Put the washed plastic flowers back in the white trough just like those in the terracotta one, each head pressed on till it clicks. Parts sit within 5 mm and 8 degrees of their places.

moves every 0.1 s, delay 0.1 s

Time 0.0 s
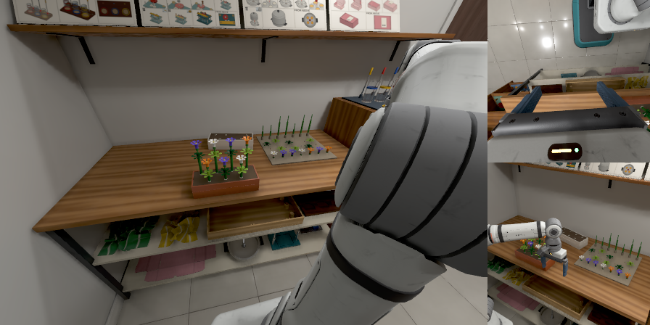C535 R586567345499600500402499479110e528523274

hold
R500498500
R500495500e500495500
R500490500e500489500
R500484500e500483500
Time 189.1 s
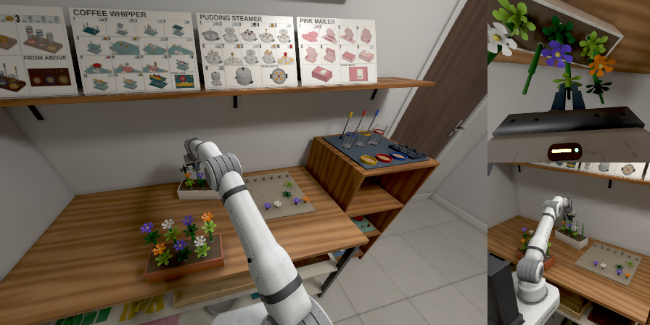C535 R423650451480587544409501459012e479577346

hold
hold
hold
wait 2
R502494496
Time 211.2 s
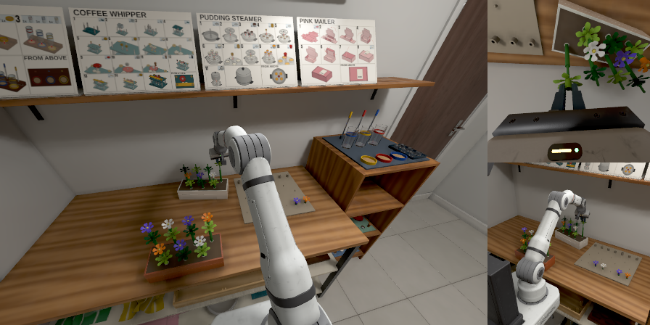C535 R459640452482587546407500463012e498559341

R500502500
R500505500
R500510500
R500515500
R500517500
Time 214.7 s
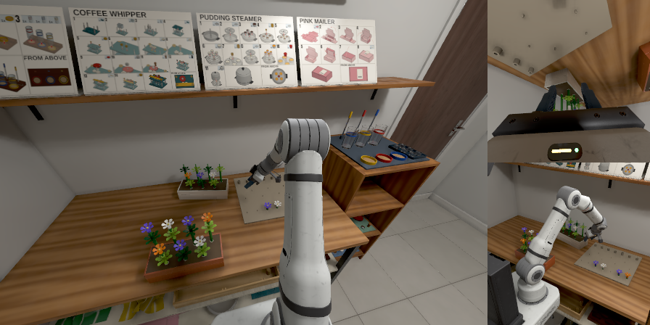C535 R502653415446582518470501404049e527545332

R533518491500482502500
R535519490500482501500
R537521490500482501500
R538527490500482501500
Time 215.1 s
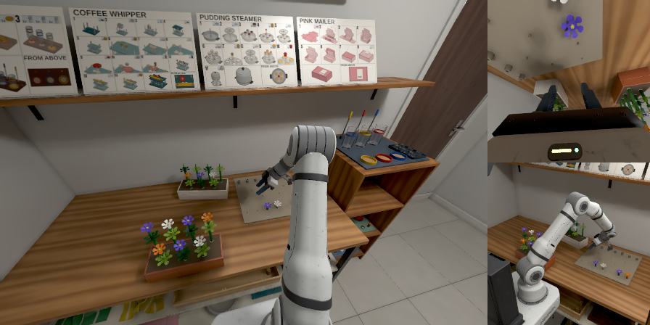C535 R516660411441580503496501400049e536552339

R536533490499483501500
R526536492499487501500
R515535494500492501500
R505526496
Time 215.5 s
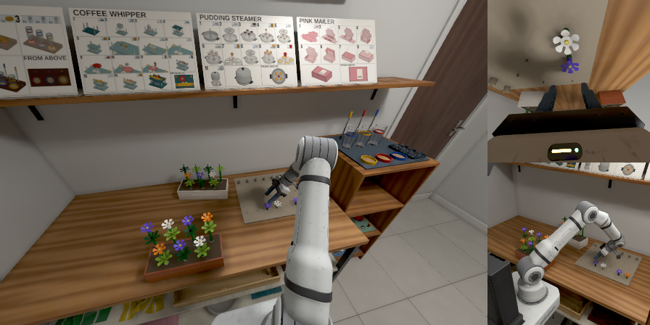C535 R528672408440579490517500401049e545563347

R500515498
R498507499
R499503500
R500501500
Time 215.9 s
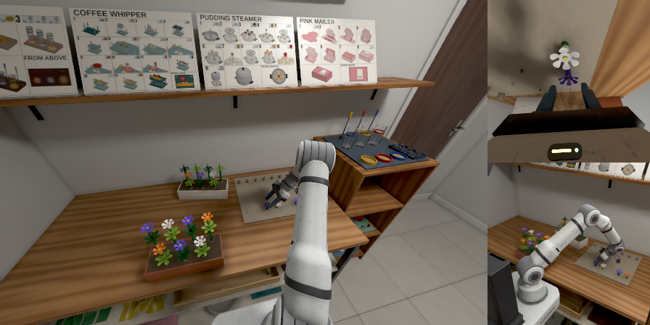C535 R529680407440579489519501402049e546568350

hold
R500500500
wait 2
R498503499
R496507498499499500500
R495512498
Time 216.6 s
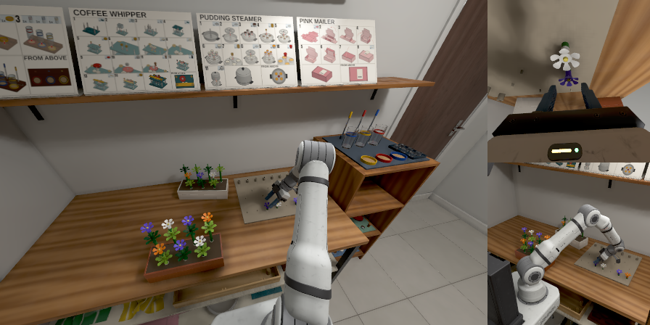C535 R529680407440579489519501402049e546568350

R496514499
R498511500
R499507500
R500504500
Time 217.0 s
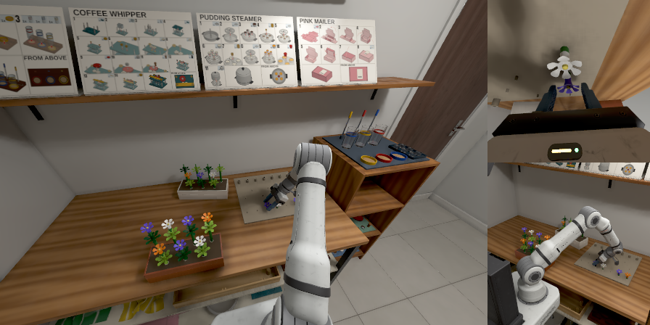C535 R527686406440579487520500402049e546571352

hold
hold
R500499500500500500460
R500499500500500500460
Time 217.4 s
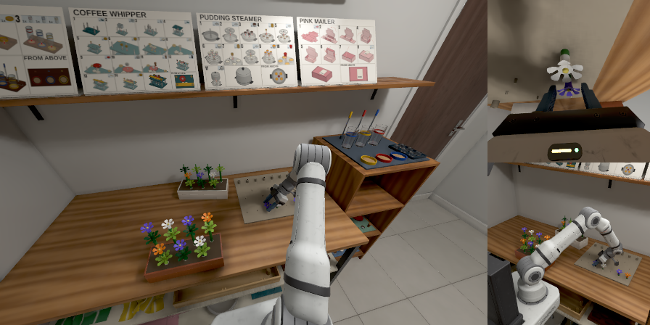C535 R527687406440579488520500402049e546572353

R500500500500500500460
R500500499500500500461
hold
hold
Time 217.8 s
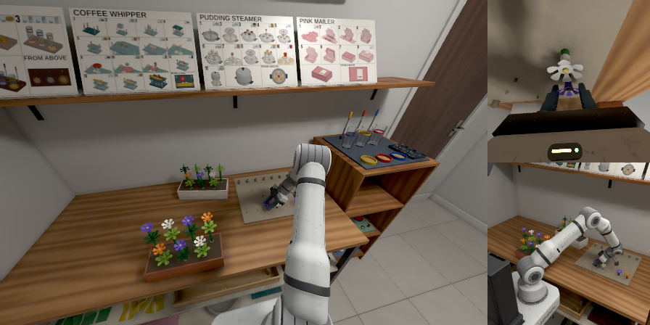C535 R527687406440579487520500402038e546572353

hold
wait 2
R500492500
R499483500
R495468502500501500500
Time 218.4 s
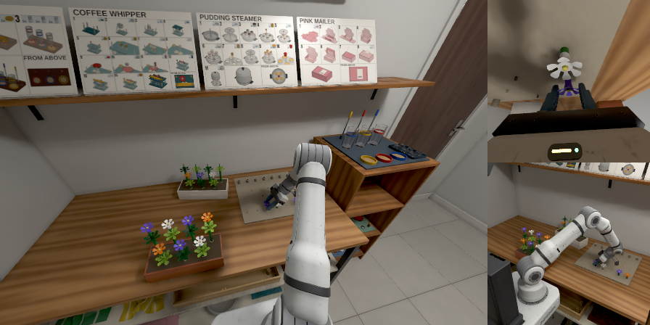C535 R527685406440579488520500402038e546571352

R489457504500503500500
R478453507500506500500
R468456510500509500500
R459463514500511500500
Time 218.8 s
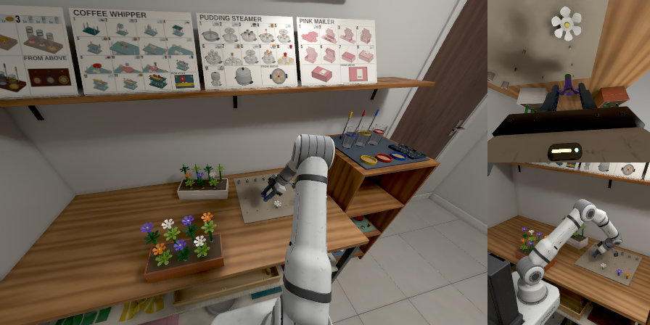C535 R520668409439579491514500401038e542561346

R455468517500513500500
R452473518500514501500
R450476518500515501500
R449480518500516500500
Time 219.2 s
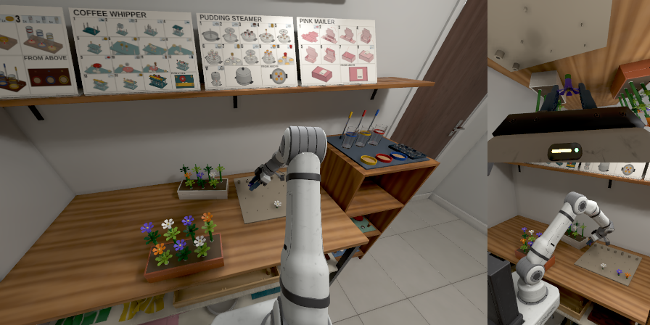C535 R502655416439579503495499400038e532553340

R448481519501516500500
R448483519501517500500
R449483520501518500500
R449483519500518501500
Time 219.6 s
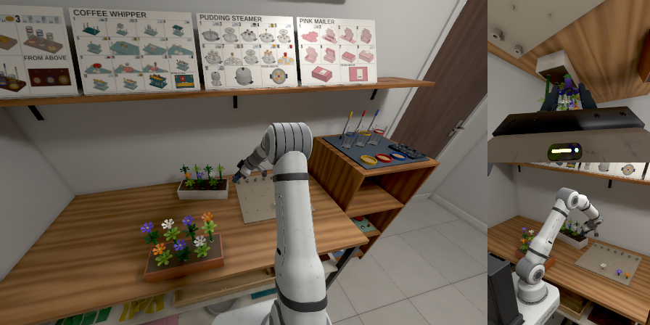C535 R480648423442580517471500404038e521549337

R449482519500517501500
R449483519501518500500
R449483519501518500500
R449483518501517500500
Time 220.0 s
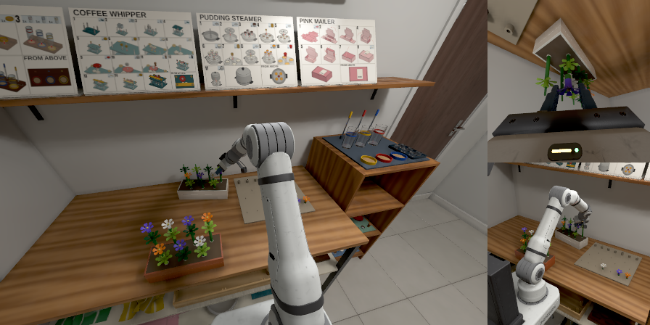C535 R459641432448580532448500415038e510548334

R449483519500517500500
R449483519500516500500
R449484518501516501500
R449485518501515501500
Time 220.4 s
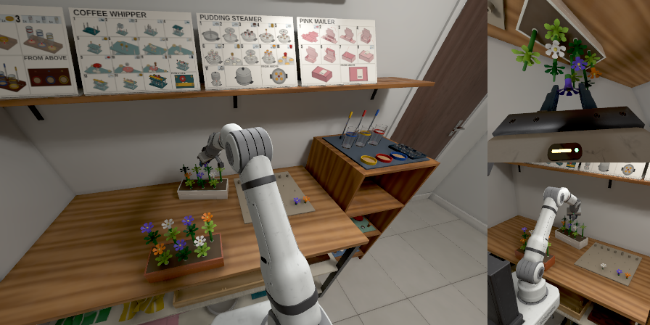C535 R437634440458580543429500429038e498552334

R449486518500514501500
R448490518500512500500
R450496517500510500500
R457504514501508501500
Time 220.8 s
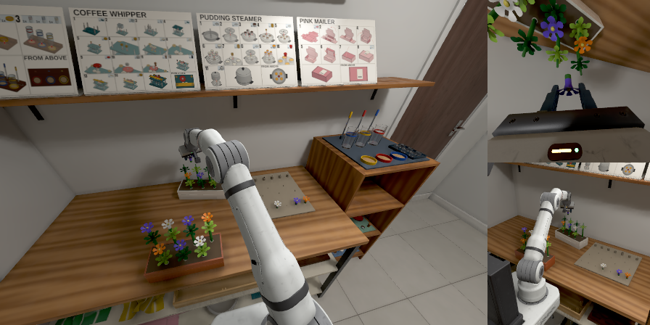C535 R416629447466580550418500443038e484563338

R467512511501505501500
R482513507
R493510503
R499505500
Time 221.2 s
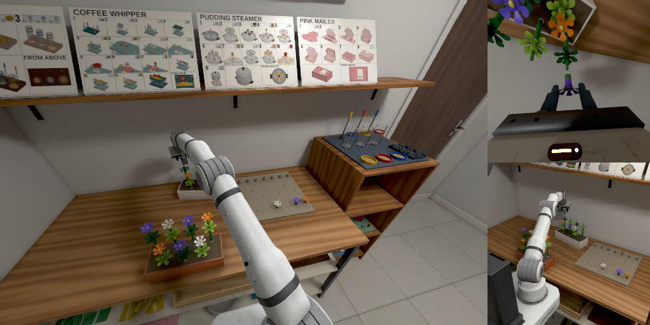C535 R404634451469580552414500448038e474578343

R500503499
R500503500
R500502500
hold
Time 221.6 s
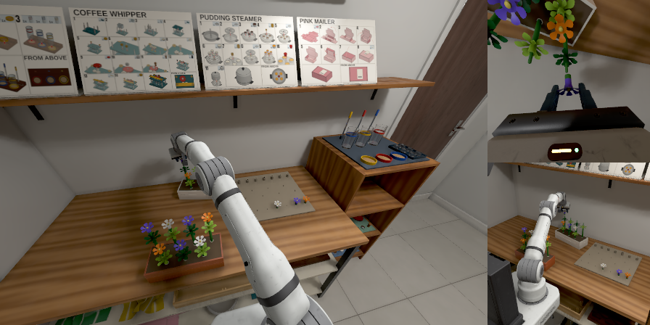C535 R404635451469579552414500448038e474579343

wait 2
R501500500
R501501500500501500500
R501502501
R501504501500501500500
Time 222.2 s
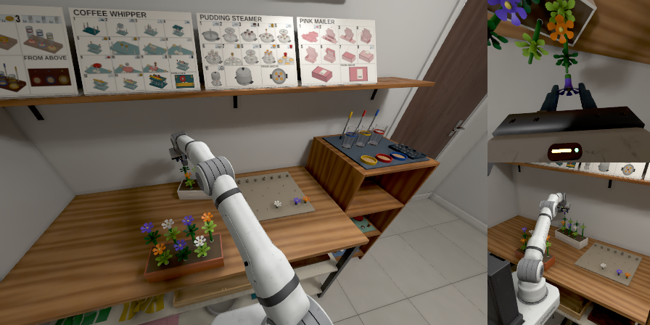C535 R404635451469579552414500449038e474579343

R501505501
R501505500
R500504500
hold
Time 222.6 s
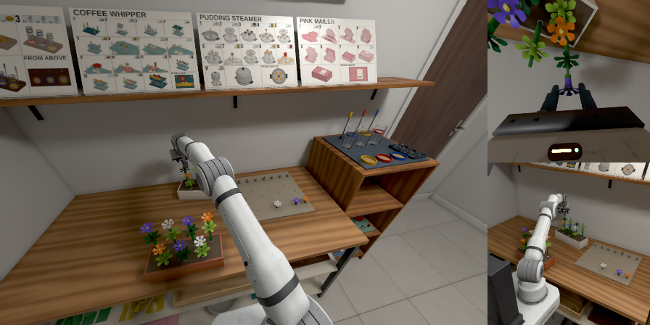C535 R404637452469579553414500450038e474579344

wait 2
R500502500
R500503500
R500505500
R500506500
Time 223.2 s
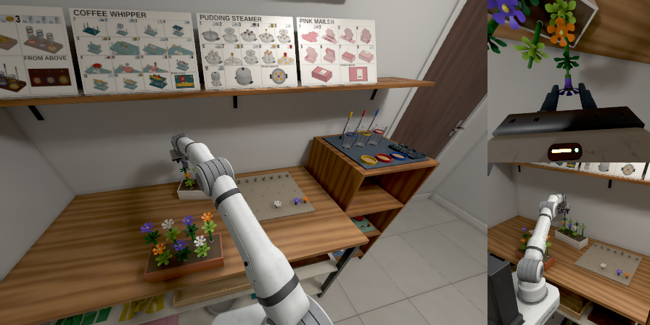C535 R404638452469579553414500450038e473579344

R500508500
R500509500
R500510500
R500512500
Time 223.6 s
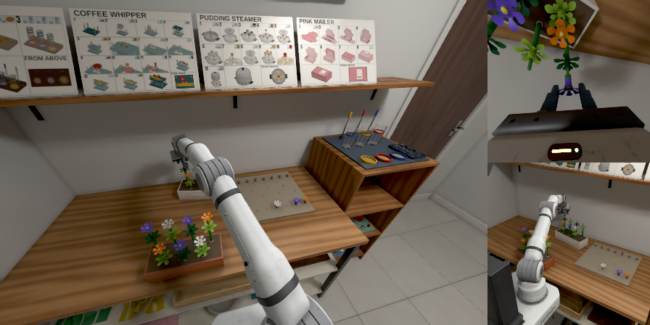C535 R404639452469579553414500450038e473579344

R500513500
R500512501
R500512500
hold
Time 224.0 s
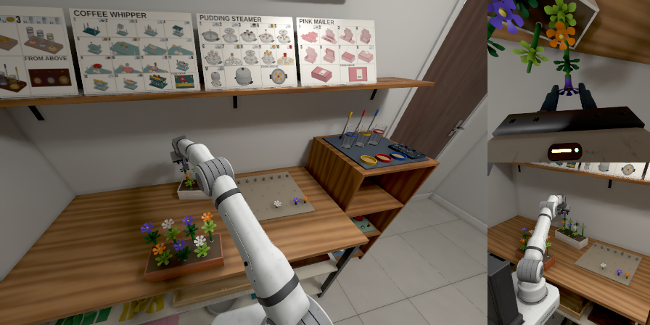C535 R404640452469578554414500450038e473579344

R499501501499500500500
hold
hold
hold
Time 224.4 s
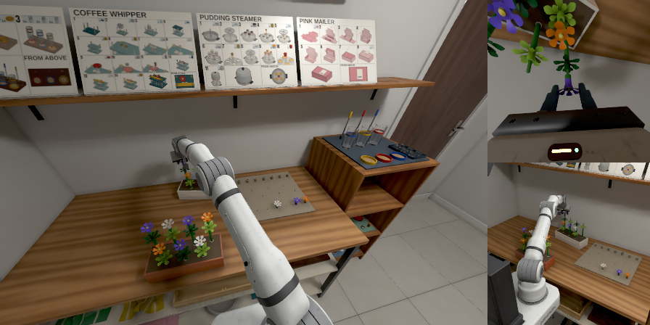C535 R404640452469579553414500450038e474579344

hold
R500502500
R501502500499500499511
hold
R500502500
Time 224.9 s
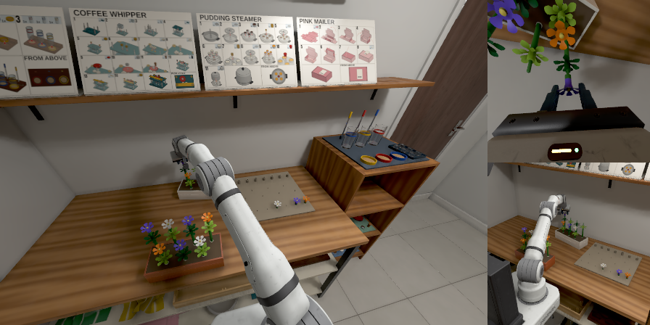C535 R404640452469579553414500450038e473580344

hold
hold
hold
R500496500
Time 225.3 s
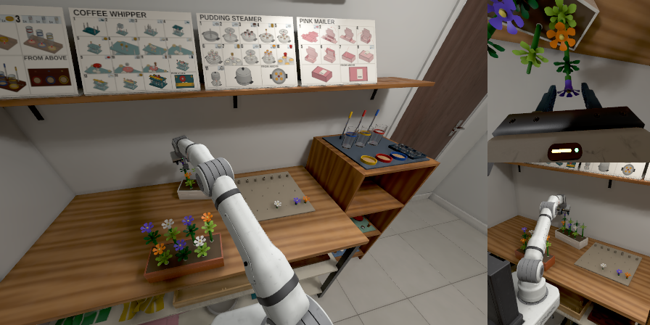C535 R404640452469579553414500450049e473580344

R500489499
R503479497
R509469493
R519468489
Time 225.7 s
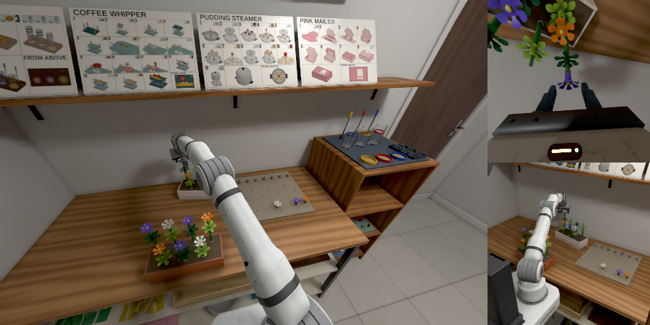C535 R405635451469579553414500449049e474578343

R532477482499499500500
R542491476
R548504474499498499500
R550512475498498499500
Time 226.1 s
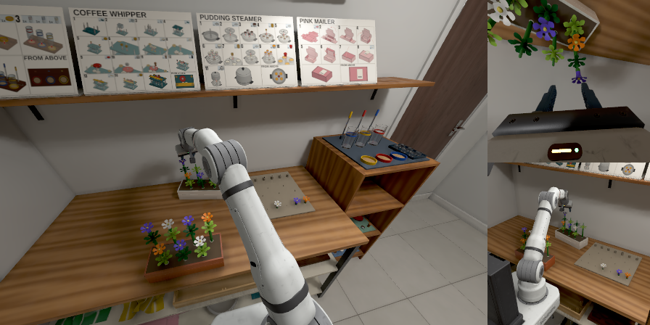C535 R419627443469579552414500449049e483561336

R552516477498498499500
R553517479498498498500
R553516480498498498500
R553517482498498499500
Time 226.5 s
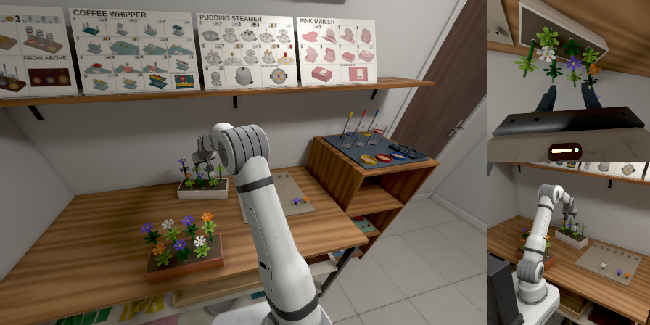C535 R441634433468581549416500446049e494548329

R553518483498498499500
R554518484498497498500
R554517484498497498500
R554517485498497498500
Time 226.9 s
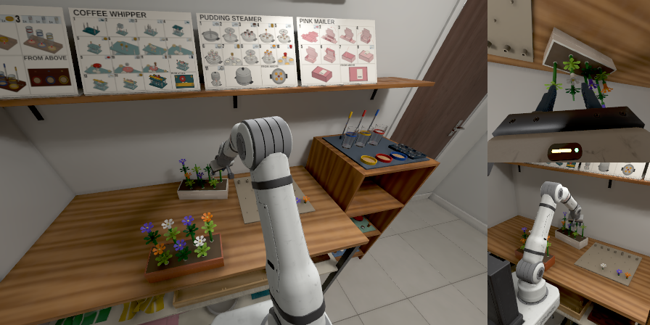C535 R463641426468583546418500443049e505542325

R554518486
R554519486498497499500
R555519487498497498500
R555518487498497498500
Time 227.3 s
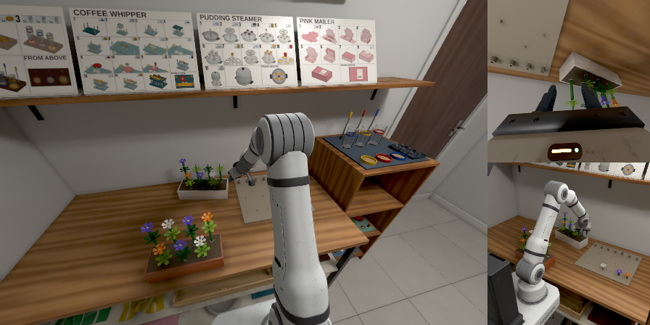C535 R486648420467584543420500440049e514540324

R554518487498498498500
R554519488498498498500
R555520488498498498500
R554520489499498499500
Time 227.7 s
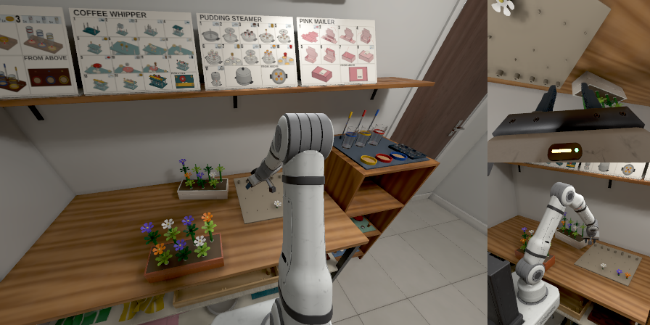C535 R508656415468586540422500437049e524540325

R554520489499498499500
R553523490499498499500
R551527491499498499500
R546530493499499499500
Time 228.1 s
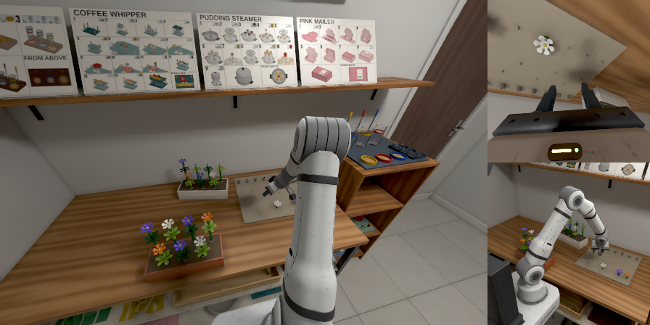C535 R531665411467587538424500435049e535543328

R536532496
R524531498499500499500
R511523500
R503513501500500499500
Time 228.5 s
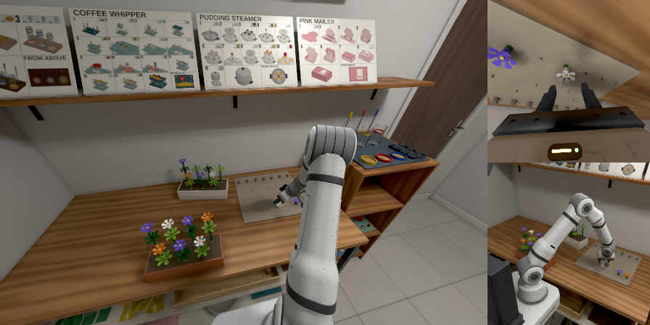C535 R544678409468587536425499434049e545550335

R499506501
R499503501
hold
hold
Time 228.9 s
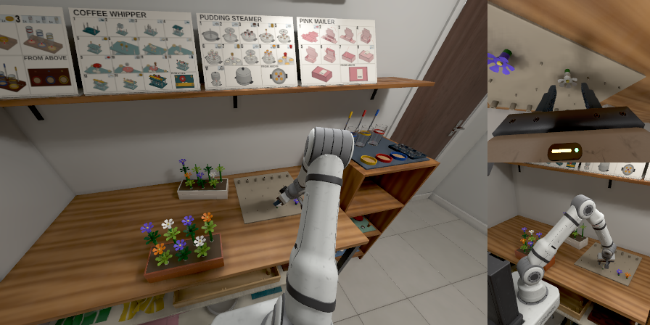C535 R544681409468587536425500434049e546553337

hold
R499503502
R498507504501500501500
R498512504
R498515503
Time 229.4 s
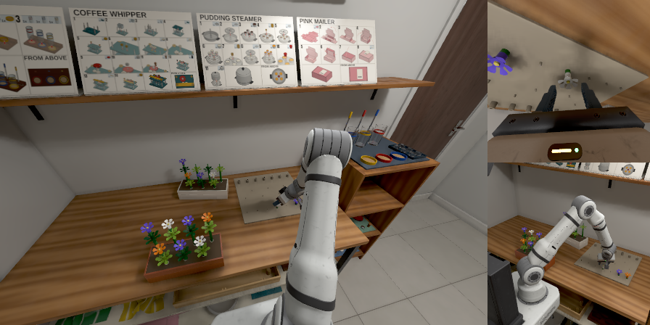C535 R543682411467587537425500434049e546554338

R499512502
R499508500
R500503500
hold
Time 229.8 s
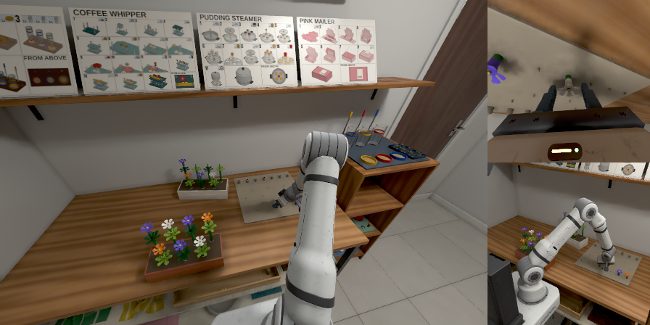C535 R543687411467587537425500434049e547557341

R500500500
R500500500500500500460
R500500500500500500460
R500500500500500500460
R500500499500500500460
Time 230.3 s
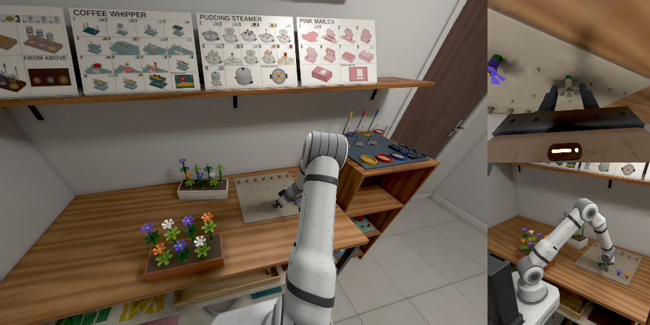C535 R543687411467587537425500434040e547557342

hold
R500500500
hold
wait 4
R500493500
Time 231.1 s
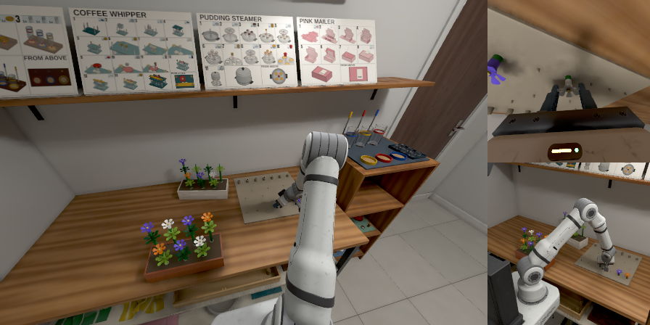C535 R543687411467587537425500434038e547557342

R499484500
R493472502
R484465504
R472463509
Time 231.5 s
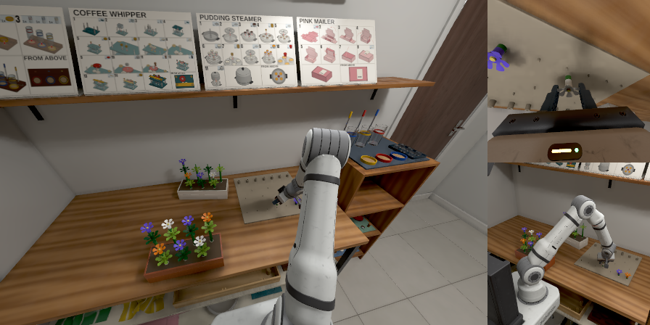C535 R541679412467587537425500434038e545554339

R462465512500501500500
R456469514500502500500
R454473515
R453476516501502501500
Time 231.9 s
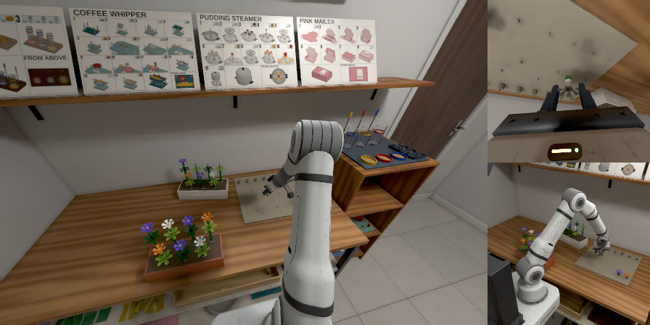C535 R528667416468587538424500435038e535546333

R452477516501502501500
R451479515500502500500
R451479516500503500500
R451479516500503500500
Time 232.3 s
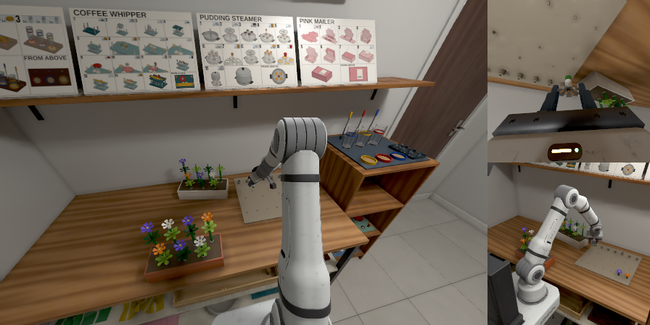C535 R505656424470587539422501438038e525544331

R451479516500503500500
R451480516
R451480516501503501500
R451480516501503501500
